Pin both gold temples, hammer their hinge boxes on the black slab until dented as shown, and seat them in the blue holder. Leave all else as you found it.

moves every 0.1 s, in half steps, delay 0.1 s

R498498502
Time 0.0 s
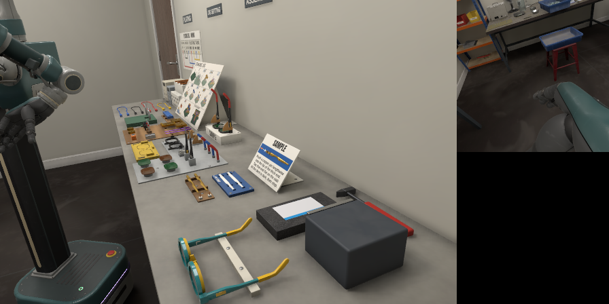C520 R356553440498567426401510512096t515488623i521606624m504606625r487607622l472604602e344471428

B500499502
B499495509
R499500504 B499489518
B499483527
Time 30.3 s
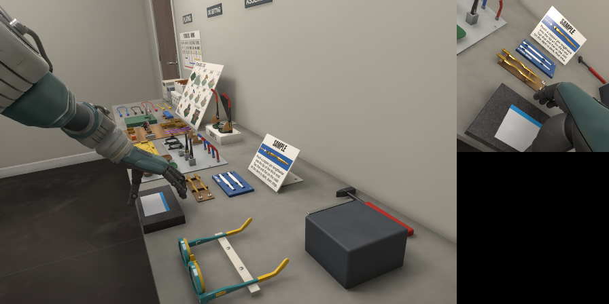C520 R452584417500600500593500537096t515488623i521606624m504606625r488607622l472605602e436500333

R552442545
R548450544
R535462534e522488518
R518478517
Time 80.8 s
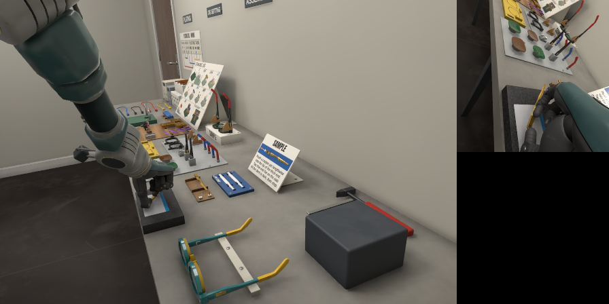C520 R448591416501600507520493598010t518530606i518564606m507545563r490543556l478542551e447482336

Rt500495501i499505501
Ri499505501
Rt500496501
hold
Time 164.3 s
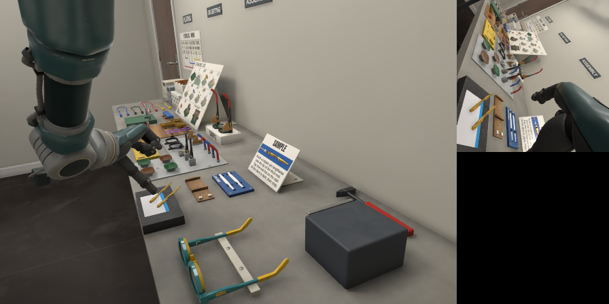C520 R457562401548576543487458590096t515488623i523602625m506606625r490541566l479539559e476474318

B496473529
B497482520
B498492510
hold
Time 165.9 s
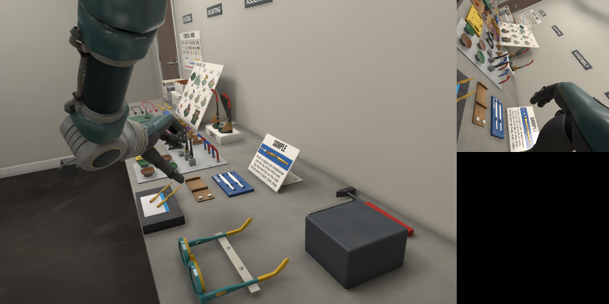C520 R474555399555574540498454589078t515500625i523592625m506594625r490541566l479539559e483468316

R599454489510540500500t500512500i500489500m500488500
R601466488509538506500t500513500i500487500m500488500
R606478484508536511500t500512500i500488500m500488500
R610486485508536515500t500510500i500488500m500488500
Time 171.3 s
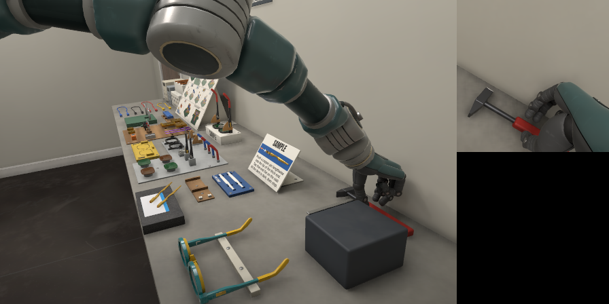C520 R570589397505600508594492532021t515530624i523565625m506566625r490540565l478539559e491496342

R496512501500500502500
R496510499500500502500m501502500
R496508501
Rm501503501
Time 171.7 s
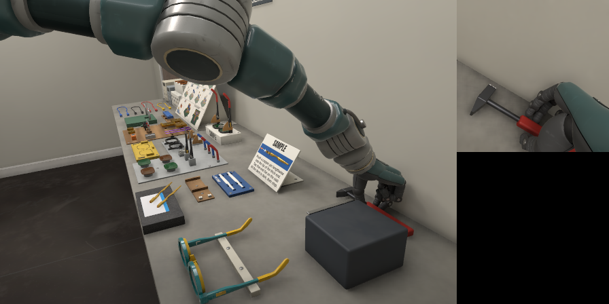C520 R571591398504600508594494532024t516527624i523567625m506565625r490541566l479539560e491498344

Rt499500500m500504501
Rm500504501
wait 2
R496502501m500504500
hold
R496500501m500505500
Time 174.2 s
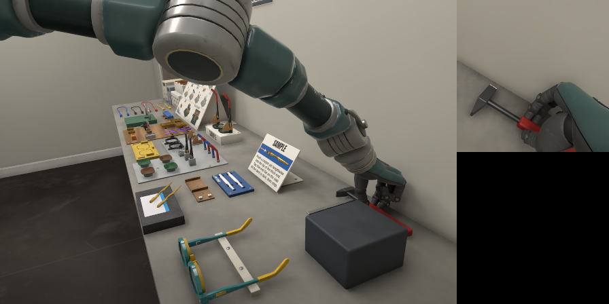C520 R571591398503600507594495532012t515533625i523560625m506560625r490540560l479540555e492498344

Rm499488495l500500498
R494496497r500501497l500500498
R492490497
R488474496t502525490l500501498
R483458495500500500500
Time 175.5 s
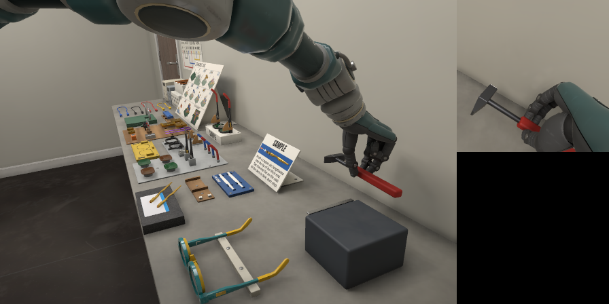C520 R561566396498600506594500533012t515534625i523560625m506560626r490542556l478541551e489485326

hold
hold
hold
B500501499
B500506493
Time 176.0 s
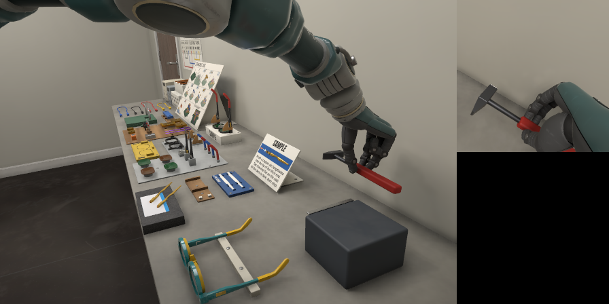C520 R561566395498600506594500533012t515534625i523560625m506560626r490542556l478541551e489485326

B500516481
B501529466
B502541453
B502550443
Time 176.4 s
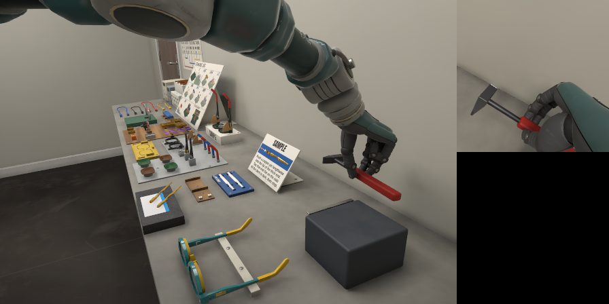C520 R557566387498600506596500526012t515534625i523560625m506560626r490542556l478541551e476485321

B503557434
B504562427
Rt501524491m500487494r500501499l500501500 B505565423
R498500502 B505565423
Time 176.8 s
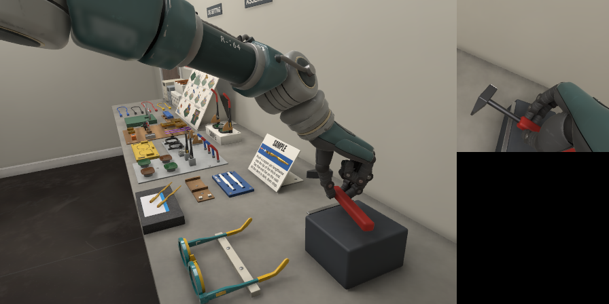C520 R537566364500600506600500507012t515534625i523560625m506560626r490542556l478541551e445485316

B505564425
B504560428
B503555435
B502547444
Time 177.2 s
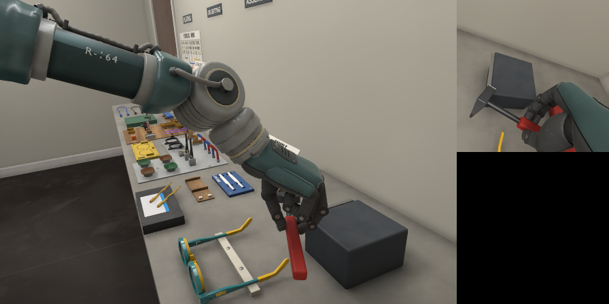C520 R512566345501600506599500485012t514533625i523560625m507560625r490543556l478542551e413485317

B502537456
B501526469
B501514483
hold
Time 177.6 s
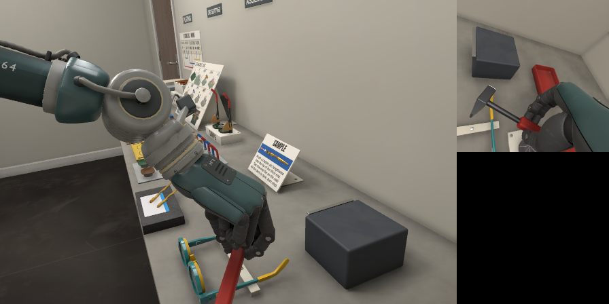C520 R497566336502600506596500474012t514533625i523560625m507560625r490543556l478542551e398485320

hold
hold
hold
hold
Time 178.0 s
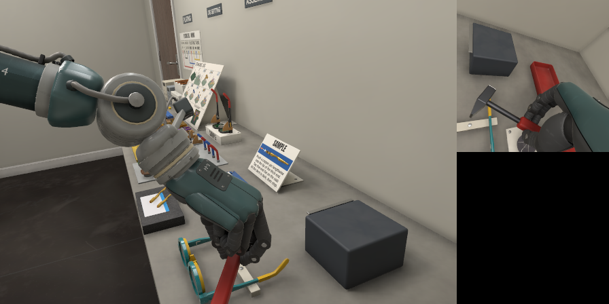C520 R497566335501600506596500473012t514533625i523560625m507560625r490543556l478542551e398485320

hold
hold
hold
R483490516503506509500
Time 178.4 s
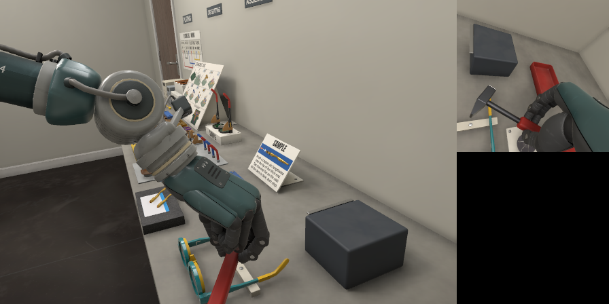C520 R497566336502600506596500473012t514533625i523560625m507560625r490543556l478542551e398485320

R469482532507512519500
R454474549511518530500t503524491m498486493
R444472560514522537500
R439472565516524541500
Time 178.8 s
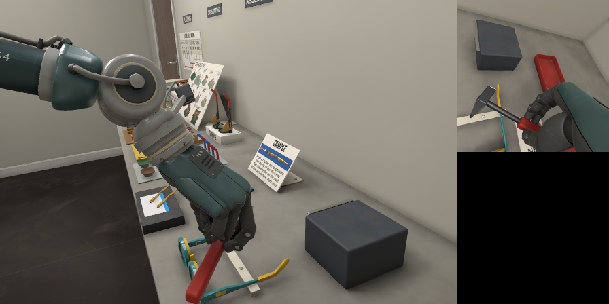C520 R490562343487598512592517464012t514533625i523560625m506560625r490543556l478542551e398484320

R437474565516526541500
R435480563520526540500
R435488563522526538500
R435494563524526538500
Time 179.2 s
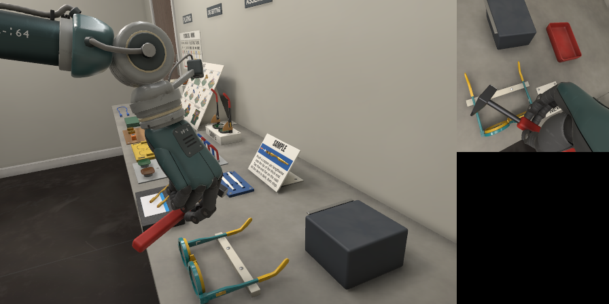C520 R476558356464589530575546453012t514533625i523560625m506560625r490543556l478542551e400483321

R435498563527526537500
R433500562529526535500
R434502560529526533500
R433504562532524531500
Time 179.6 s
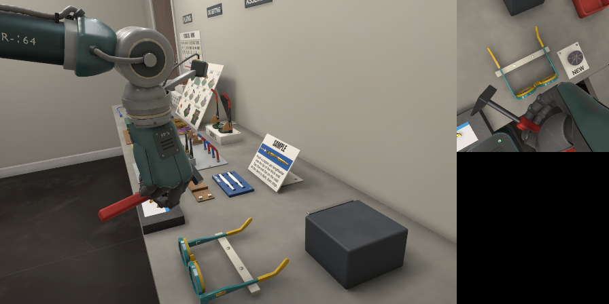C520 R463557370452570553551572452012t514533625i523560625m506560625r490543556l478542551e399484321

R432508562534524530500
R432510562534526530500
R432512560534528528500
R432520562536526526500
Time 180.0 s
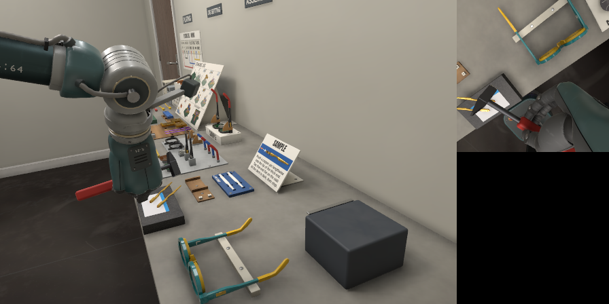C520 R449558384451544576526590465012t514533625i523560625m506560625r490543556l478542551e396485318

R430528562539526522500
R429534564539526520500
R432534562538526518500
R443530552532524515500e504510503
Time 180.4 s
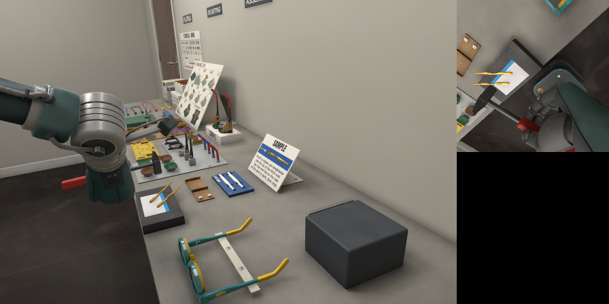C520 R436563398462514592507599488012t514533625i523560625m506560625r490543556l478542551e393487317

R455524540524518512500e505510505
R476512523513510506500
hold
hold
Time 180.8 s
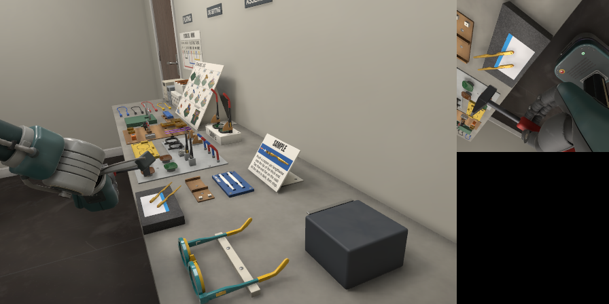C520 R429567405472497596499600503012t514533625i523560625m506560625r490543556l478542551e393488317

R498498500500500500500t501524491
R498498502
R497558504494500501500
R498662510480500501500
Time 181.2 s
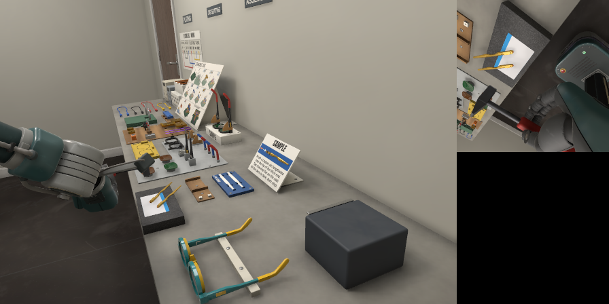C520 R429571405472499596499600501012t514533625i523560625m506560625r490543556l478542551e395490319

R498626510486500502500
R498446502506500499500
R497346493517502497500t509524492i499492497m499483492
R489392494
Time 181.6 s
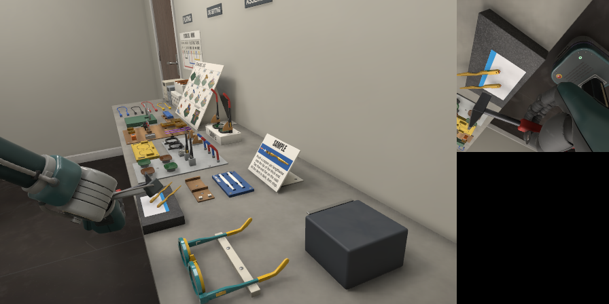C520 R429571405472499596499600501012t512533625i523558625m506560625r490543556l478542551e395491318

hold
Rt503525491i499489496m500487494
hold
R498498502
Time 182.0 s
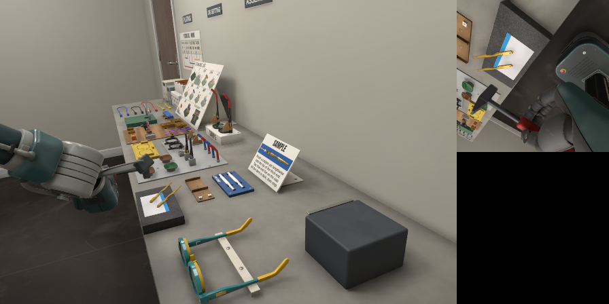C520 R429568405472497596499600502012t515533625i524559625m506559625r490543556l478542551e393489317

hold
R496496497
R498496498
hold
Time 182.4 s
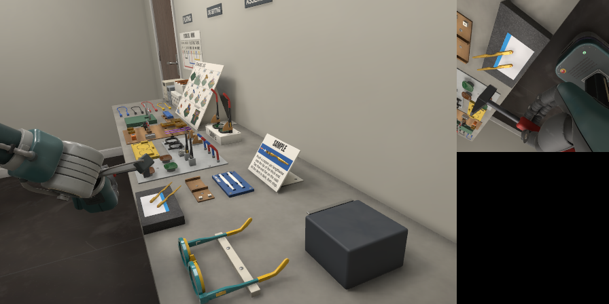C520 R428567405472497596499600503012t515533625i524559625m506559625r490543556l478542551e393489317

hold
Rt501525491
R497516504
R501606506488498502500e543548537
R501668508477498503500e561578560
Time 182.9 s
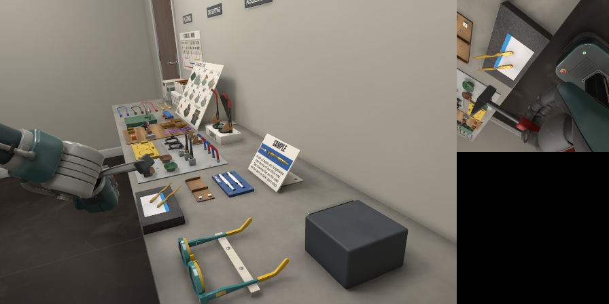C520 R429571405472498596499600502012t515533625i524559625m506559625r490543556l478542551e396493320

R499542506494498501500e520518517
R496374497514500498500
R493354493517502497500t508524491i498492496m499483491
R490436496
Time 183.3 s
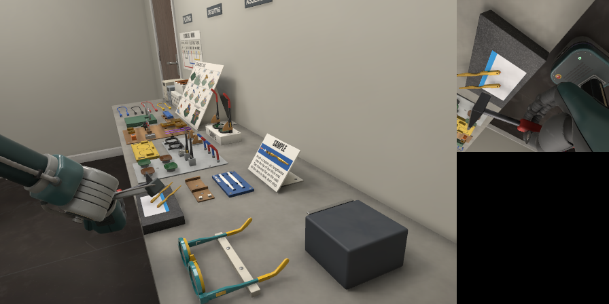C520 R429571405471498596499600501011t512533625i524558625m506561626r490543556l478542551e394489318

R499488504
Ri498489496m498486493
R500498502
R496516501498500500500
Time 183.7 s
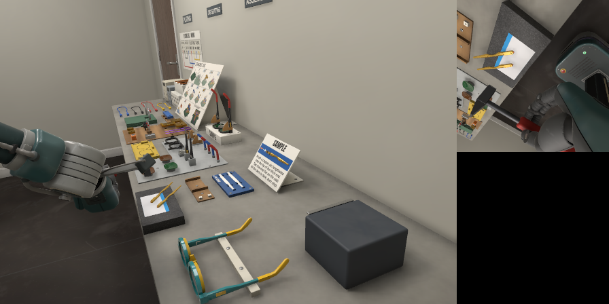C520 R429567405471497596499600503012t515533625i523559625m507560625r490543556l478542551e394489318

R501604504486500500500
R504668511477498503500
R503544509494498501500
R498376498514500498500
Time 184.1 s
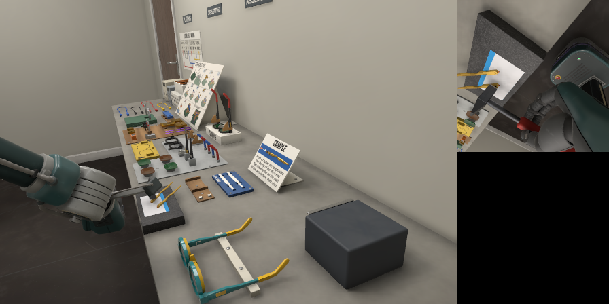C520 R430589406470505595498600494011t510533624i523557624m507562625r490543556l478542551e400498324

R493354493515500496500t509524491i499492497m499484492
R488434496507500497500t505525491i499490497m499486494
hold
R504498503502500500500
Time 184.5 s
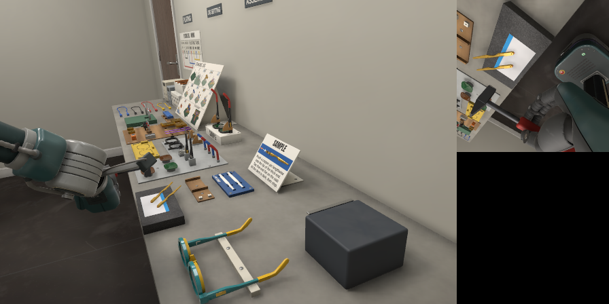C520 R429567405471498596500600502012t516533625i524559625m507559625r490543556l478542551e394490318

hold
R496498501
hold
Rt501525490i498488495
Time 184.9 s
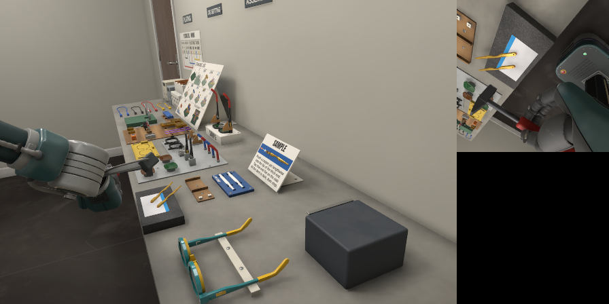C520 R430567405471497596500600503012t516533625i524559625m506559625r490543556l478542551e394490318

R497556504492500501500e525520520
R495660505477502504500e558570556
R493624505483502503500
R492442499508502499500
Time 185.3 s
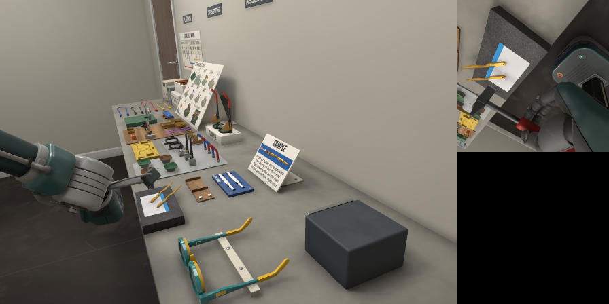C520 R429587406471505595498600494011t511533625i524557624m506561626r490543556l478542551e401499325

R495342493521502495500t510525491i498493497m499483491
R491390494
hold
Rt503525491i498489496m498487493
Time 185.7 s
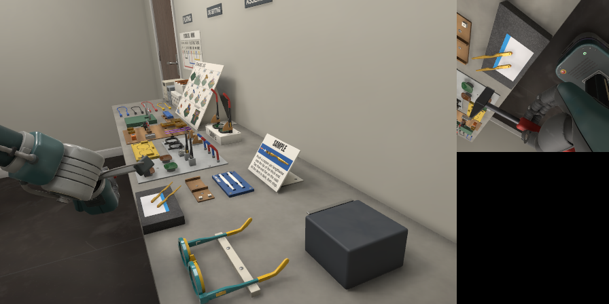C520 R428567405472497596500600503012t516533625i524559625m507559624r490543556l478542551e393489317

R502500502502498500500
hold
hold
hold
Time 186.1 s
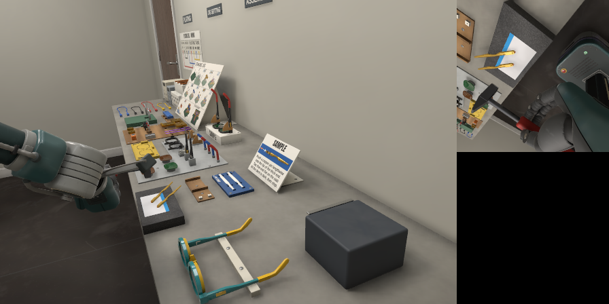C520 R429567405471496596499600504012t516533625i524560625m506558624r490543556l478542551e394489318

R499608506484502501500t501525491m499488494
R501682508473504504500e563580563
R499554504493502503500
R501370496517502497500
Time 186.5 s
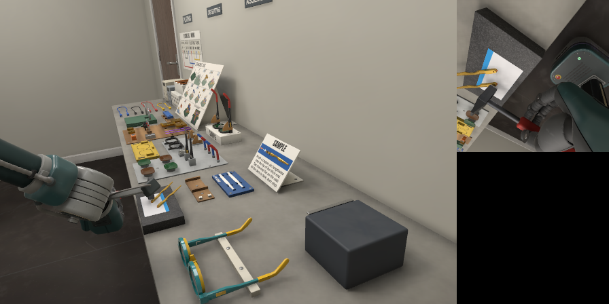C520 R429589406472505596497600494011t509533624i523556624m505562625r490543556l478542551e400497324

R493352493517502495500t509525491i498492497m500484493
R488434498
R497490504502498500500
Rt503526490i499489496m500488494
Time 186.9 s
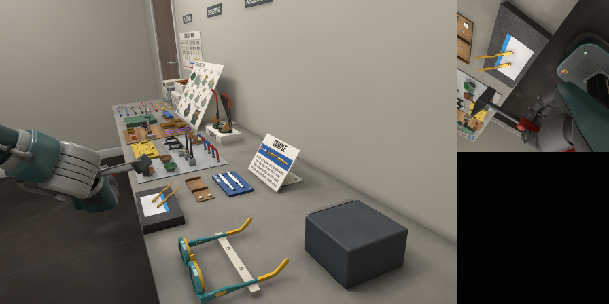C520 R428567405473497596500600503012t516532625i523559625m505558624r490543556l478542551e393489317

hold
hold
Rt501526490
R496498499
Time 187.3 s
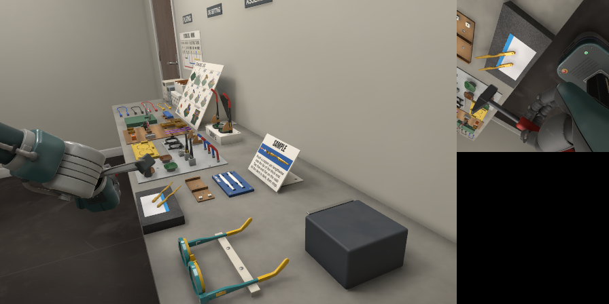C520 R429567405472497596500600503012t516532625i524559625m505558624r490543556l478542551e394489318

hold
hold
hold
R503608505486502502500
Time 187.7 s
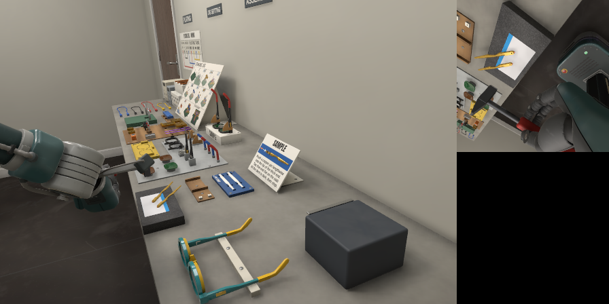C520 R429567405472497596500600503012t515532625i524559625m505558625r490543556l478542551e393489317

R505682507475502504500e563582563
R501556504493500503500
R501372496517502497500
R493350493517502495500t509524491i498492497m500483492
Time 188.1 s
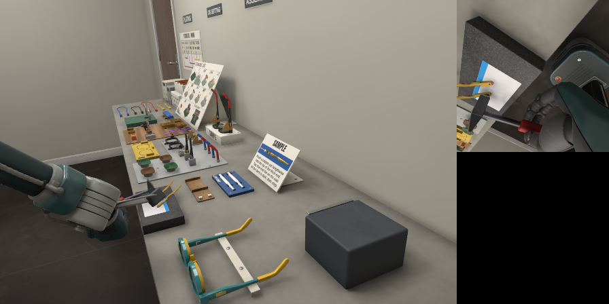C520 R431576405474499596499600500012t512533625i524558625m505561625r490543556l478542551e397492320

R488432498
R499490504502498500500t505525491i498490496m500486493
hold
R500500502
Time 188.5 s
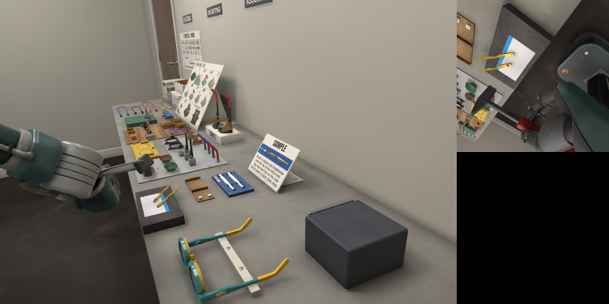C520 R430567405473496596500600504012t515533625i524559625m506559625r490543556l478542551e394489318

hold
hold
R501608504486500502500
R505682509475500504500e565584565
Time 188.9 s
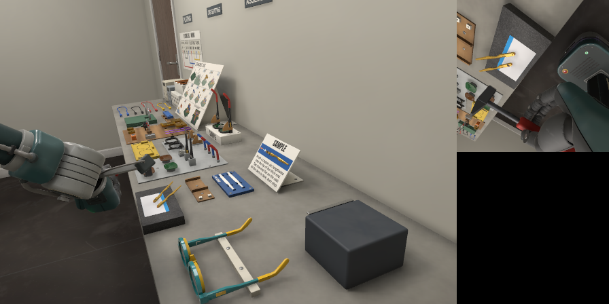C520 R430574405474500596500600500012t515533625i524559625m506559625r490543556l478542551e396492320

R501556506493500503500e525522522
R500372498517502497500
R493352493517502495500
R490434496
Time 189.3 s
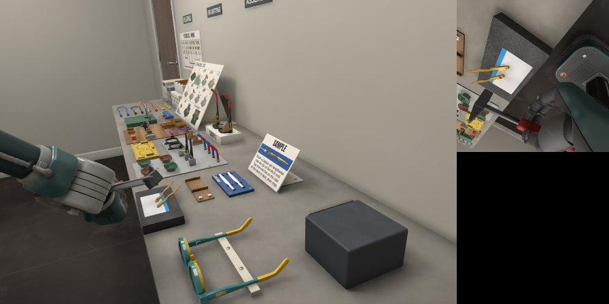C520 R430569405474497597500600503012t514533625i524558624m506560625r490543556l478542551e394489318

R499488504502498500500
hold
hold
hold
